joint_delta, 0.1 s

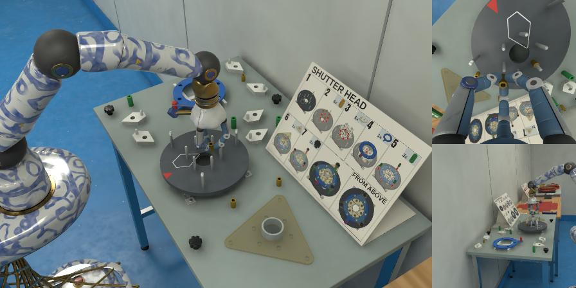R joints 37 35 30 89 -19 62 -32, 546 -139 139, 0 0 -100, 86 50 0, 9, tips 0 -13 146, 9 5 146, -12 7 146. Torso joints 534. Base. Camera 179 -960 994, 31 66 -69, 89 -46 -4

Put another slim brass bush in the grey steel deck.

R500504498506498488501491t500506496i489496495m510494494
